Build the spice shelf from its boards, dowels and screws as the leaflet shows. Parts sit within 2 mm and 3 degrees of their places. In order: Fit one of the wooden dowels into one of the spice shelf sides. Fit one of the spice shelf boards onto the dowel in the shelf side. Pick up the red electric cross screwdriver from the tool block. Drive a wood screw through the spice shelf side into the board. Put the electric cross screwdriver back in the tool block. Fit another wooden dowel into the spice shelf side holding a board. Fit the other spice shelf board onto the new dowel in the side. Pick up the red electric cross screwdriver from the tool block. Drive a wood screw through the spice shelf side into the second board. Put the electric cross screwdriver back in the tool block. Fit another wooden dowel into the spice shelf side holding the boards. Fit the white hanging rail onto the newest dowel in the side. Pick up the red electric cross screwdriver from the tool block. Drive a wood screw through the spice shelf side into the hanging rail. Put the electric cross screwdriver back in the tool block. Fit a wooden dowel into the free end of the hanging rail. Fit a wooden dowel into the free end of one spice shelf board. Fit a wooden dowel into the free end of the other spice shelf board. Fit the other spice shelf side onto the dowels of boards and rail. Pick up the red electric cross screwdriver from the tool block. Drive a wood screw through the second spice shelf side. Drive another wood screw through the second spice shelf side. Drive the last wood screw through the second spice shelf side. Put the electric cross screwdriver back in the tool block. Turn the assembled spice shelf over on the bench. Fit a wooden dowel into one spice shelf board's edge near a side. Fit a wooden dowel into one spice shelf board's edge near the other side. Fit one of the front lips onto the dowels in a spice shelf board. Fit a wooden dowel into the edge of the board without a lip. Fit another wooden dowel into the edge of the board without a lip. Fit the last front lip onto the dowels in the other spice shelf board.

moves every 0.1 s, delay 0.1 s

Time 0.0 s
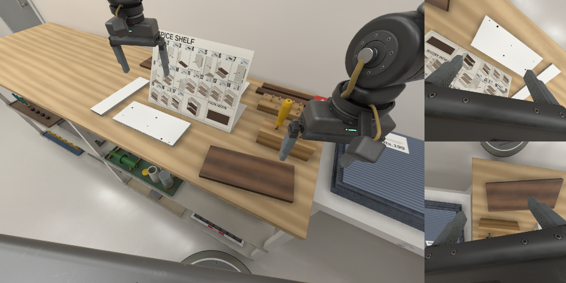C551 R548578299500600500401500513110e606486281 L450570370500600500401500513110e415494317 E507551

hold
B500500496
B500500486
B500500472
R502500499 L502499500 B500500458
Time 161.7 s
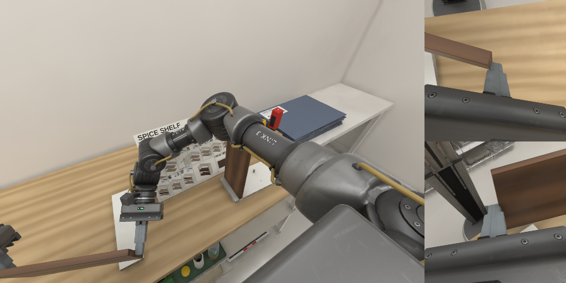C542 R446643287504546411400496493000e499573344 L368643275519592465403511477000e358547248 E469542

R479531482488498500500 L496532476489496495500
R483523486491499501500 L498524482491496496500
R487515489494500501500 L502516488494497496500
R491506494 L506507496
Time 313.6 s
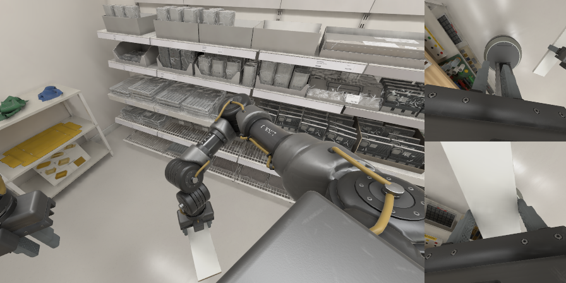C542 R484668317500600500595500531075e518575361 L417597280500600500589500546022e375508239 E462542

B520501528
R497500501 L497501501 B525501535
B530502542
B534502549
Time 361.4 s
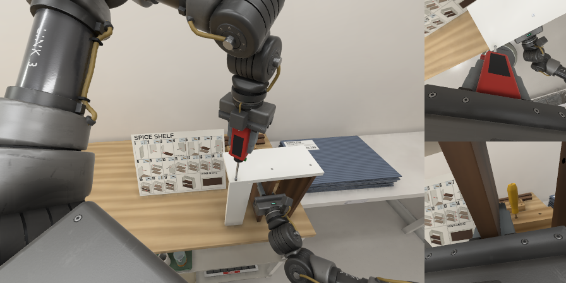C542 R545645355487500599599500513015e599617255 L516580333500600501584501446042e455493339 E532542

L500513501
hold
hold
hold
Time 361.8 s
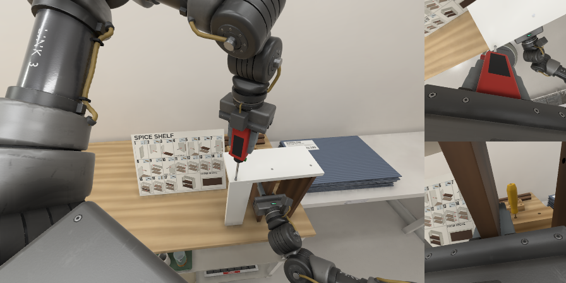C542 R545645356488500599599500512015e599617255 L516580333500600501584501446042e455493339 E532542

hold
L499512501
L499513501
hold
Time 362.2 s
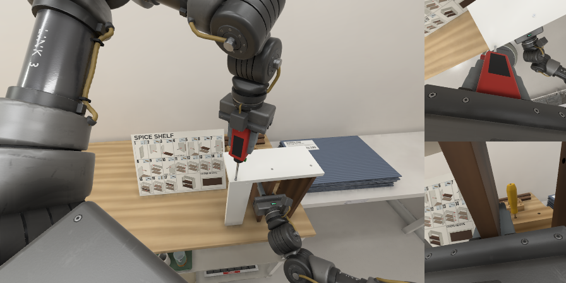C542 R545645355488500599599500512015e599617255 L516581333500600501584501446042e455493340 E532542

hold
hold
L500513501
hold
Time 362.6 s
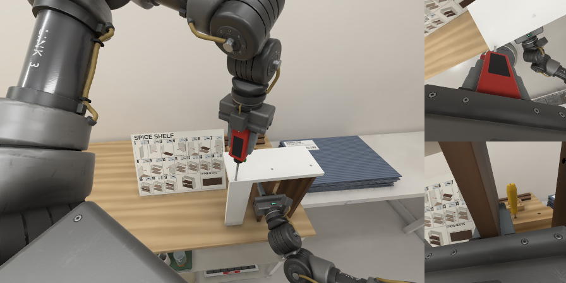C542 R545645355488500599599500512015e599617255 L516581333500600501584501446042e455493340 E532542

hold
hold
L499513501
hold
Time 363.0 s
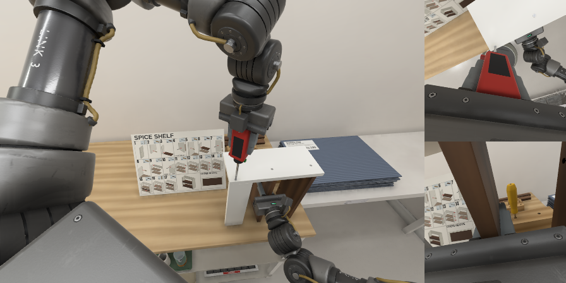C542 R545645356488500599599500512015e599617255 L516581333500600501584501446042e456493340 E532542

hold
hold
L500513501
hold
hold
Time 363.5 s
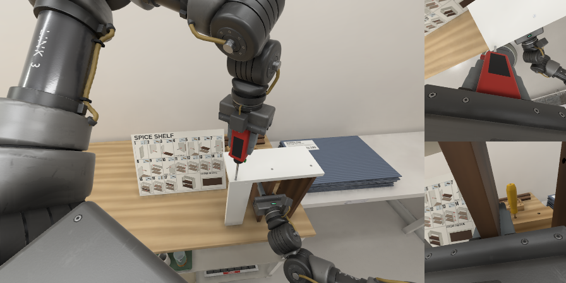C542 R545645356488500599599500512015e599618255 L516581333500600501584501447042e456493340 E532542

hold
L499511501
L499509501
L499504501500502500500
R498499502500498500500 L499498500500501501500
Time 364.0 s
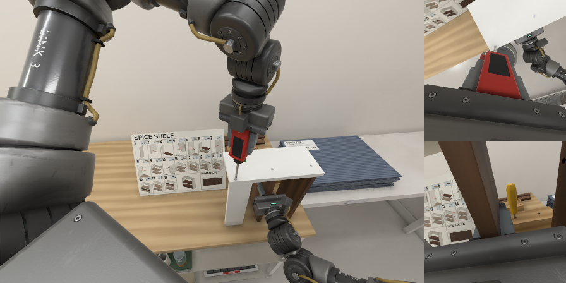C542 R545645355488500599599500512015e599617255 L516581333500600501584501446042e455493340 E532542

R498497501 L500490499
R499493501 L501481495
R500484500499499504500 L505474485501499500500
R500474499499499509500 L510472472
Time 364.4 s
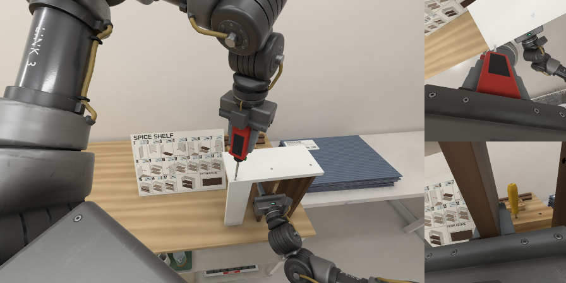C542 R544644355487500599599500513015e599617254 L516578332499600501584501446042e455491337 E532542

R499468498499500515500 L514473461
R500468497498500520500 L517474455e516481477
R498472497498500524500 L518475453e518482475
R498477497498500524500 L517477455e518484476
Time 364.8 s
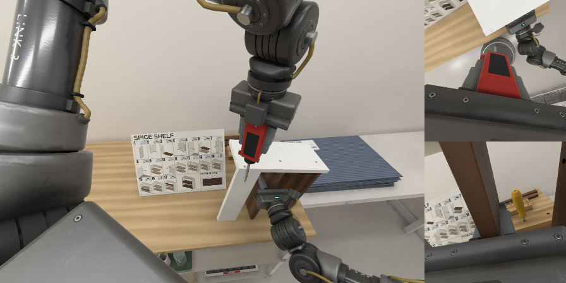C542 R544633355486502599595527513015e604614254 L522566317499600502584502446042e461482327 E532542

R496486496497500524500 L512483465e514489481
R496490495497500524500 L507488477
R494496494497500523500e496509494 L503494489
R495499495498501523500e495509494
